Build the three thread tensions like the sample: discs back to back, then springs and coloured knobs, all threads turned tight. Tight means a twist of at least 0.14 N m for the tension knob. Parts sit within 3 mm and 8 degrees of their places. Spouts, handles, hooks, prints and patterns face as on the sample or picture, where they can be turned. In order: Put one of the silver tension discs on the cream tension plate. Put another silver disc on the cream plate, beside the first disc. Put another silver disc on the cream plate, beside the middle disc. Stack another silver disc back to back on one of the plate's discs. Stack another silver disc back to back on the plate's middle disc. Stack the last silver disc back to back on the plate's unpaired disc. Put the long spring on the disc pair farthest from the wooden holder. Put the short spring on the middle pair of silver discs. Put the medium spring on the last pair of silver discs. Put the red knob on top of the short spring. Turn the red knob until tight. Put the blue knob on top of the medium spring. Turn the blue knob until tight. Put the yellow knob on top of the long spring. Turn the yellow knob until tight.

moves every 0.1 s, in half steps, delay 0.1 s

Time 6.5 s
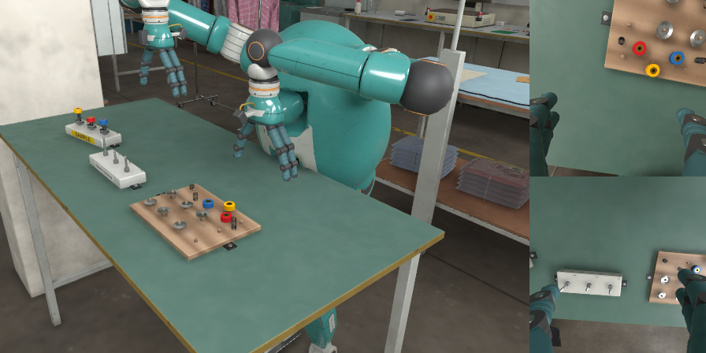C526 R436571532500600500574500432126t500425646i512574647m488574647e408526600 L501596473500600500426500567126t500575645i512426647m488426647e569547444

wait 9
R500502497500498500500t500501500i500499500m500499500 L502500499
R502506486500486500500t500509500i500491500m500491500 L512500493
R502512473500472500500t500512500i500488500m500488500 L524500489
R504516466499466498500t500511500i500489500m500489500 L535500483
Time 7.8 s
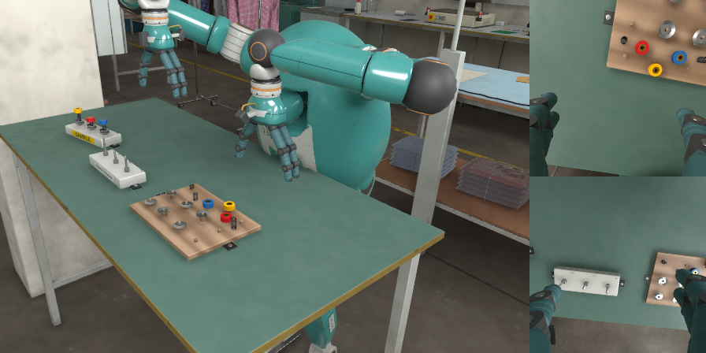C526 R437572530500600500579500438121t500430646i512568647m488568647e408526599 L502596472500600500426500567126t500575645i512426647m488426647e570547444

R506516462499466498500t500508499i500490499m500490499 L540500479
R505516464500466500500t500507500i500489500m500489500 L543500477
R505516464500466500500t500506500i500489500m500489500 L547500476
R505518464500466500500t500506500i500488500m500488500 L553500474
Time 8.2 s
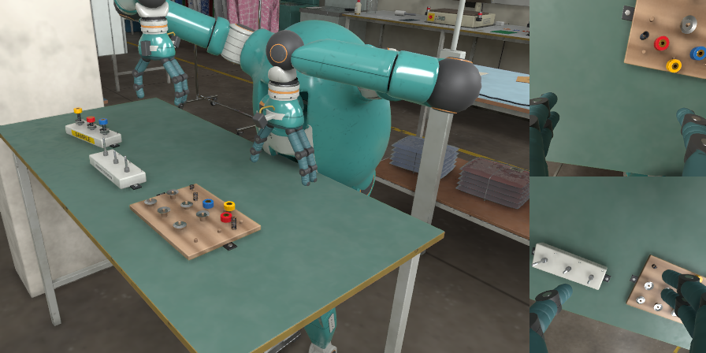C526 R438575522500600500592500460097t500441646i512555647m488555647e408529591 L511596468500600500426500567126t500575645i512426647m488426647e580547445

R504518462499466498500t500507500i500489497m500489497 L556500472
R505516464499466498500t500507500i500489493m500489493e506506468 L556500472
R505518464500466500500t500508500i500495496m500495496 L556500472
R505518464500466500500t500509498i500496495m500496495 L556500472
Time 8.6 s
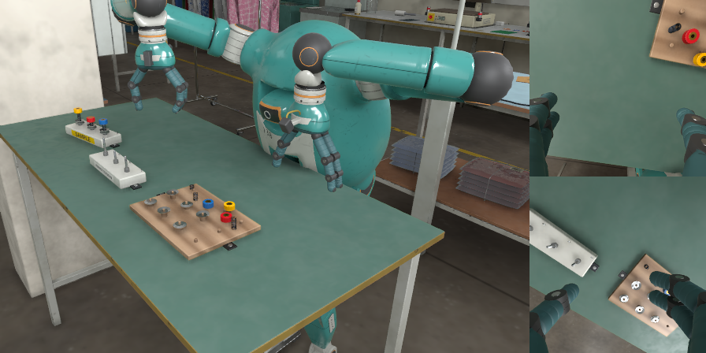C526 R439579514501600500599499486075t500449646i512541643m488541643e408532583 L524596462500600500426500567126t500575645i512426647m488426647e595544449

R505518464499466498500t500509494i500498497m500498497 L555502473
R504516462497466500500i500499500m500499500 L552500473
R504516462500466500500t500506501i500494498m500494498 L550498474
R505518464500466500500t500500501i500500499m500500499 L546500477
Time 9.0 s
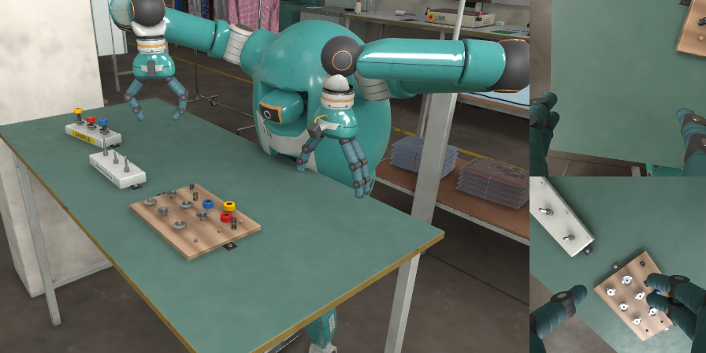C526 R440583506502600500599498512063t500459641i512539640m488539640e410535575 L536596456500600500426500567126t500575645i512426647m488426647e609540456

R506518462499466498500t500504499i500499500m500499500 L541500478
R504518462499466498500t500510496i500496499m500496499 L534500482
R504518462500466500500t500500496i500502500m500502500 L529500485
R505518464500466500500t500501499i500499499m500499499e516506468 L517500492
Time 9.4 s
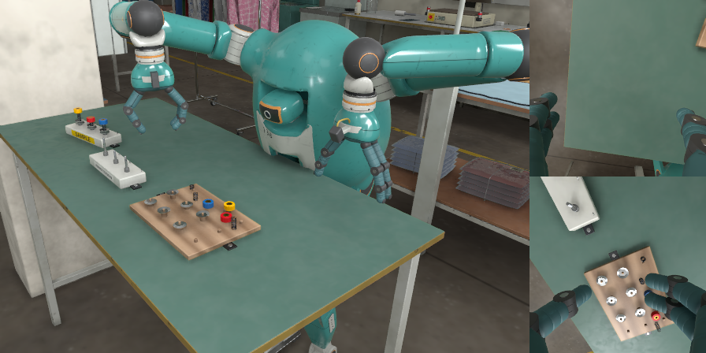C526 R441587497503600501593497537053t500465640i512535639m488535639e412538567 L544596452500600500426500567126t500575645i512426647m488426647e617537463

R505516464500466500500t500495498i500504500m500504500
R504514466498466501500i500502500m500502500 L500500500
R502514470498468501500
R502508483500482500500
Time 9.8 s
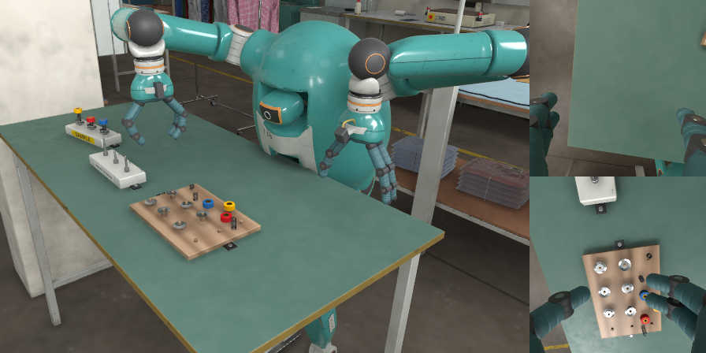C526 R442591489502600502579497562059t500461638i512537639m488537639e417541558 L545596451501600500426500567126t500575645i512426647m488426647e619536465

R501502494500494500500
hold
hold
R499496498499508498500t500502497i500496494m500496494
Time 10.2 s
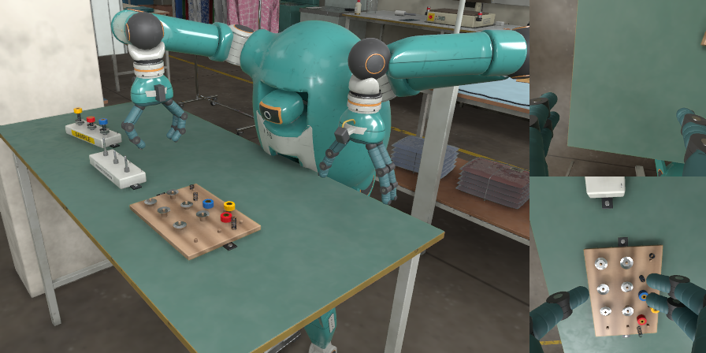C526 R442591488502600502577497564059t500461638i512538639m488538639e417541558 L545596451501600500426501567126t500575645i512426647m488426647e619536465

R496494495499516498500t500511492i500489492m500489492
R494514492500524500500t500509497i500496500m500496500
R493540490498530501500t500499500i500499497m500499497
R491554489498534501500t500504497i500499497m500499497
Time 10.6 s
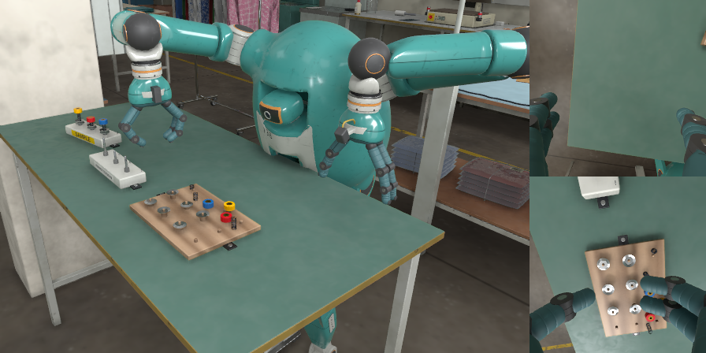C526 R441593487502600501585497553044t500469633i512531635m488531635e417542558 L546596451501600500426500567126t500575645i512426647m488426647e619536465

R491552489501534502500i500499495m500499495
R493554488501534502500t500501496i500498498m500498498e502518493
R493552488498532501500t500499499i500497500m500497500
R491554489498534501500t500502500i500499500m500499500
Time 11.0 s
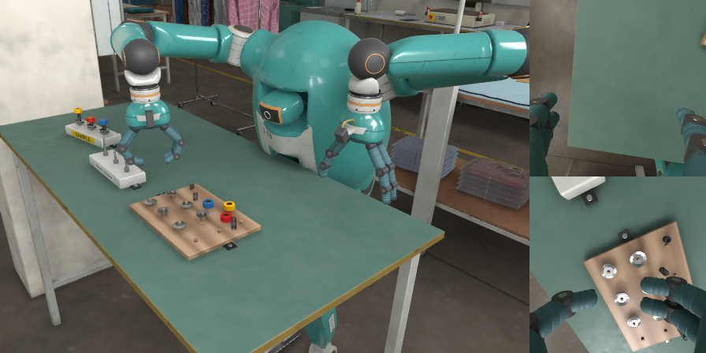C526 R439605484501600501595498530042t500471629i512530631m488530631e417547556 L545596451501600500426500567126t500575645i512426647m488426647e619536465

R491554489500534500500t500503500i500497500m500497500
R491552489498532501500
R493552490500532503500
R495546494501530502500
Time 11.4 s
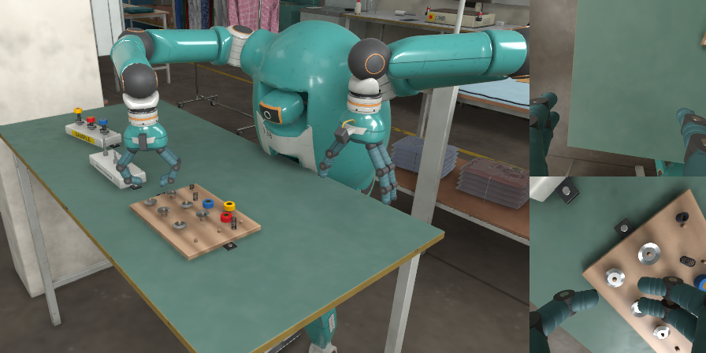C526 R437617482501600500600499505037t500473630i512527631m488527631e417553555 L545596451501600500426500567126t500575645i512426647m488426647e619536465

R496536495500524500500
R498520497
hold
hold
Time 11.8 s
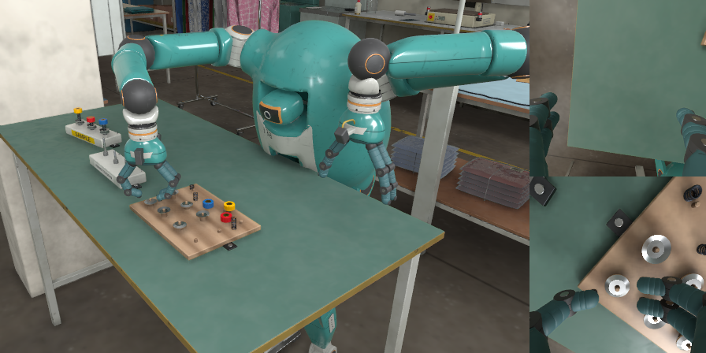C526 R437623481500600500600500491037t500473630i512526631m488526631e418557554 L545596451501600500426500567126t500575645i512426647m488426647e619536465

R500498500500500500500
R500500500
R501506502
R502514503
R500516503
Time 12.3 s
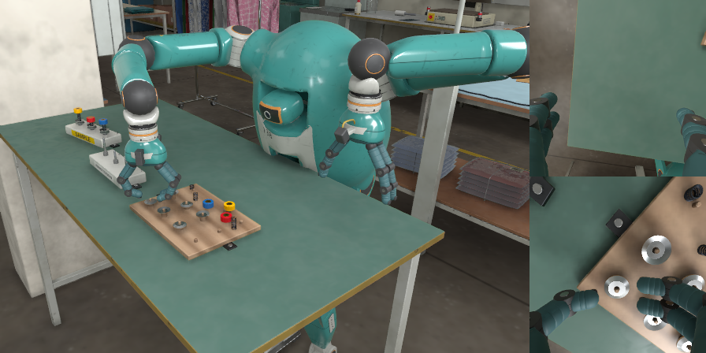C526 R437624481500600500600500491037t500473630i512526631m488526631e418557554 L545596451501600500426500567126t500575645i512426647m488426647e619536465

R500514500
R500510500
hold
hold
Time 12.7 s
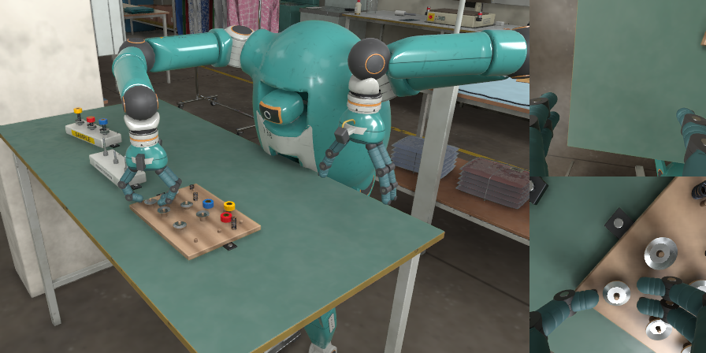C526 R437627482500600500600500491037t500473630i512526631m488526631e418559554 L545596451501600500426500567126t500575645i512426647m488426647e619536465

Rt500502500i500496500m500496500
Rt500503500i500495500m500495500
Rt500503500i500495500m500495500
Rt500503500i500495500m500495500
Rt500503500i500495500m500495500
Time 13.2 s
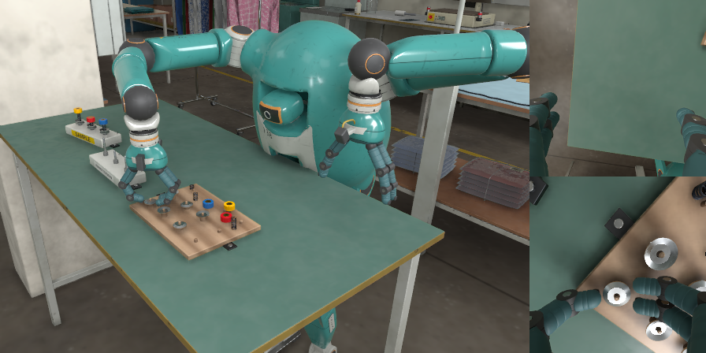C526 R437627482500600500600500491029t500475630i512522631m488522631e418559554 L545596451501600500426500567126t500575645i512426647m488426647e619536465

Rt500503500i500495500m500495500
Rt500503500i500495500m500495500
Rt500504500i500495500m500495500
Rt500504500i500495500m500495500
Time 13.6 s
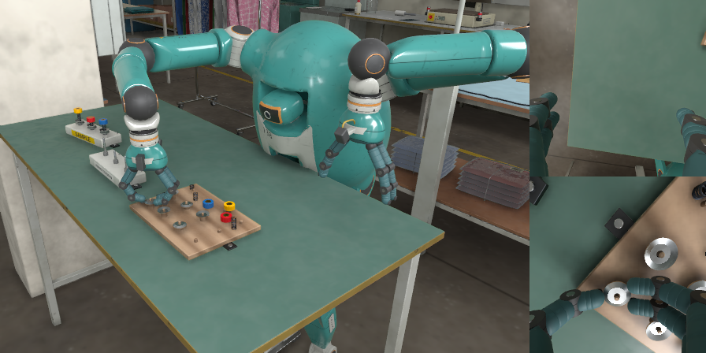C526 R437627482500600500600500491021t500479630i512516631m488516631e418559554 L545596451501600500426500567126t500575645i512426647m488426647e619536465

Rt500499500i500495500m500499500
Rt500501498i500499499m500499499
hold
Rt500504499i500499499m500498499
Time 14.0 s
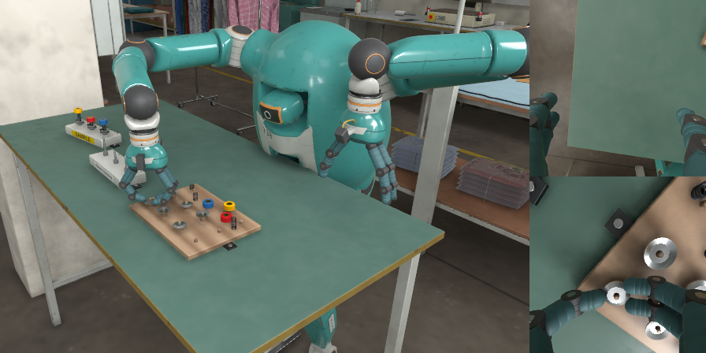C526 R437626482500600500600500491017t500479629i512513631m488514631e418559554 L546596451501600500426500567126t500575645i512426647m488426647e619536465

Rt500503500
hold
hold
R500492500
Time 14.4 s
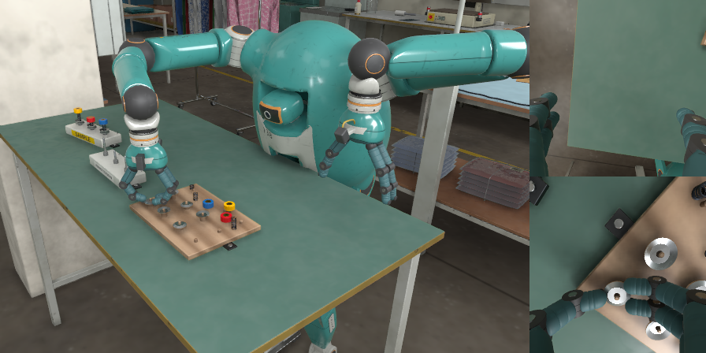C526 R437626482500600500600500491017t500480629i512514630m488515630e418559554 L546596451501600500426500567126t500575645i512426647m488426647e619536465

R498480501500498500500e500482503
R491468512498488501500
R481464527498478501500
R463466551500474500500
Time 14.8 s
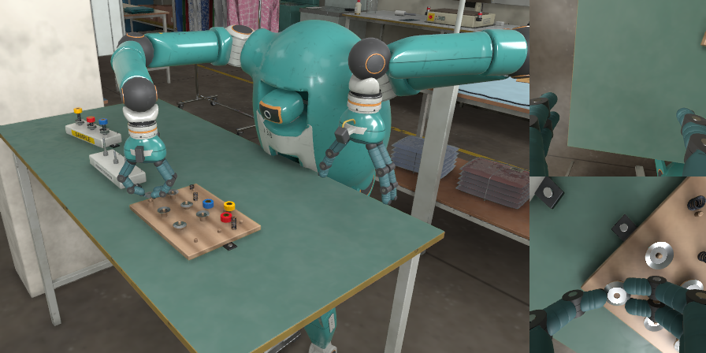C526 R436621484500600499600500497017t500480630i512514630m488514631e417556555 L546596451501600500426500567126t500575645i512426647m488426647e619536465

R450470569500474500500
R442474582500474500500
R440476586502474499500e463478589
R440476586502472499500e470478589
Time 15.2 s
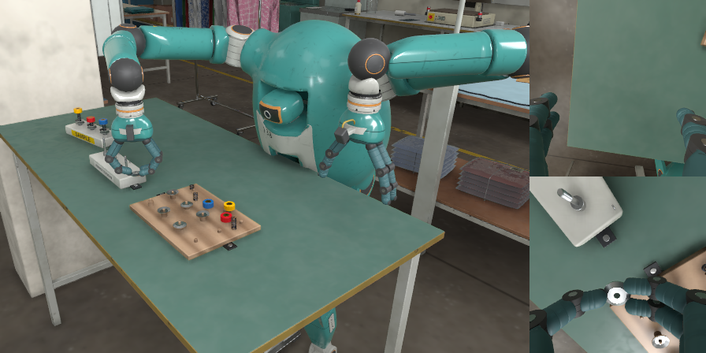C526 R424615499500600499599500517017t500480630i512514630m488514631e409552570 L545596451501600500426500567126t500575645i512426647m488426647e619536465

R439478585500472500500e476482590
R439478585500474500500
R439478585501474502500
R439476585501474502500
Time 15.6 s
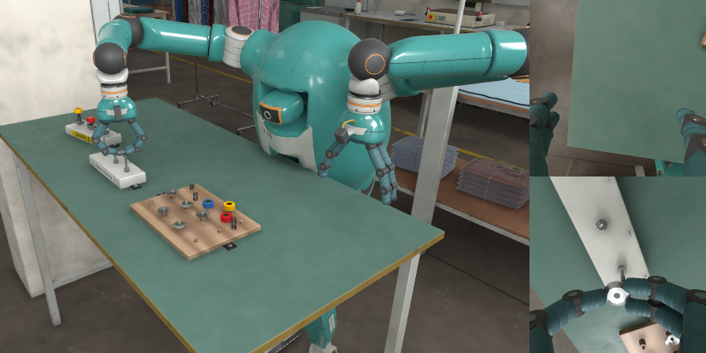C526 R409609520500600499592501539017t500480630i512514630m488514631e402547595 L545596451501600500426500567126t500575645i512426647m488426647e619536465

R439478585502474499500
R443480580502472499500
R451486571500474500500e508482567
R465498552500478500500
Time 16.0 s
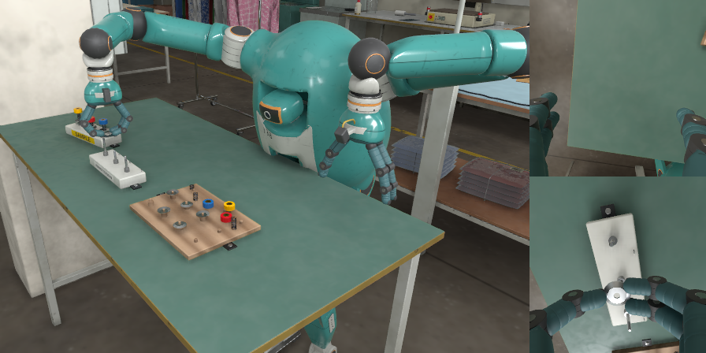C526 R398606536500600499584500555017t500480630i512514630m488514631e402546609 L545596451501600500426500567126t500575645i512426647m488426647e619536465

R478506530501482502500
R488510514501488502500
hold
hold
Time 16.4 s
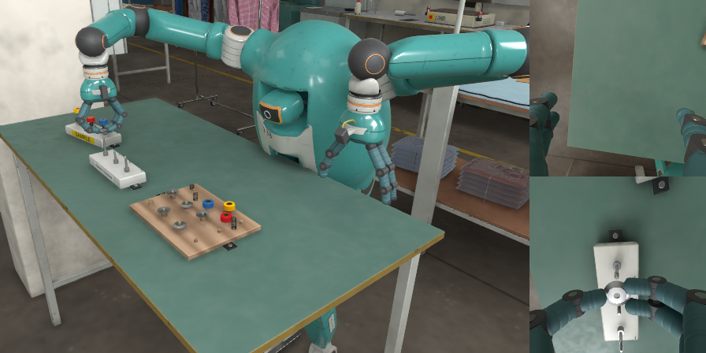C526 R394606542500600499577500564017t500480630i512514630m488514631e403544616 L545597451501600500426500567126t500575645i512426647m488426647e619536465

hold
R498506504
R493512508
R493516508
R496514505
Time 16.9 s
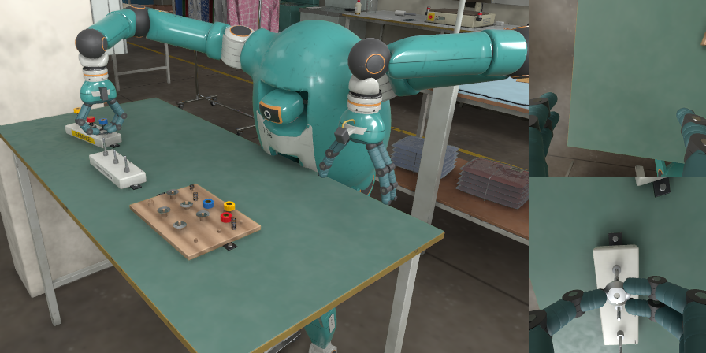C526 R393608543500600500577500564017t500480630i512514630m488514631e404544617 L545596451501600500426500567126t500575645i512426647m488426647e619536465

R498508501
R498504501
hold
R500500500
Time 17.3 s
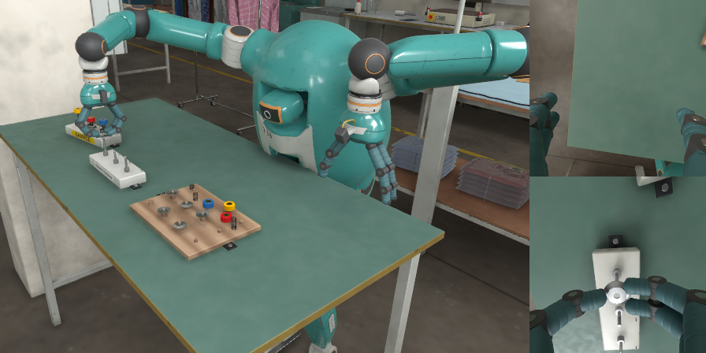C526 R392610543500600500577500564017t500480630i512514630m488514631e403545617 L545596451501600500426500567126t500575645i512426647m488426647e619536465

hold
R500502500
R500506500
R498510501
R500510500
R500510500
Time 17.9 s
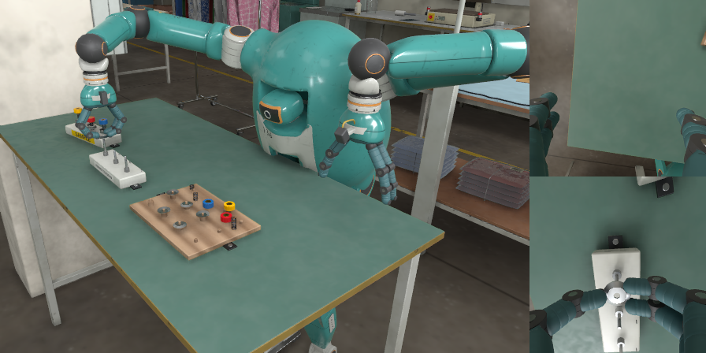C526 R392611543500600500577500564017t500480630i512514630m488514631e403545618 L545596451501600500426500567126t500575645i512426647m488426647e619536465

R500510500
R500516500
R500522500
R500528500
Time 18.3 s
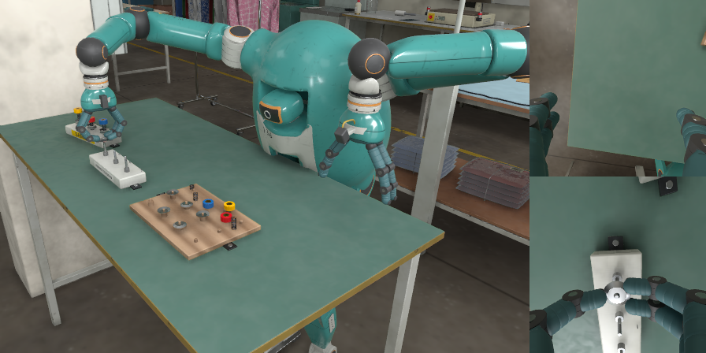C526 R392614543500600499577501564017t500480630i512514630m488514631e403546617 L546596451501600500426500567126t500575645i512426647m488426647e619536465

R500532500
R500530500
R500526500t500502499
R500516500t500501500i500499500m500499500
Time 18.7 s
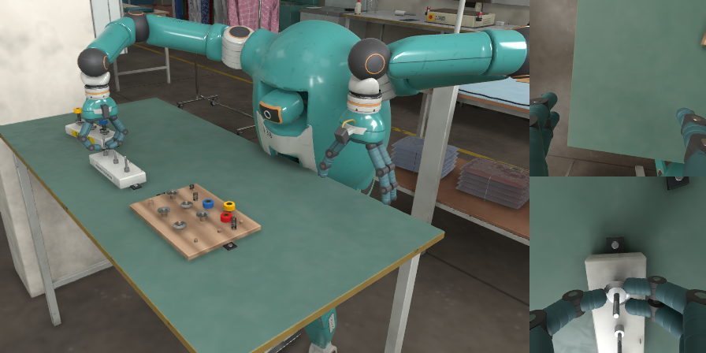C526 R392620543500600500577500564017t500480630i512514630m488514631e403549617 L545596451501600500426500567126t500575645i512426647m488426647e619536465

R500506500t500499500i500501500m500501500
R500502500t500498500i500503500m500502500
Rt500496500i500504500m500504500
Rt500494500i500508500m500507500
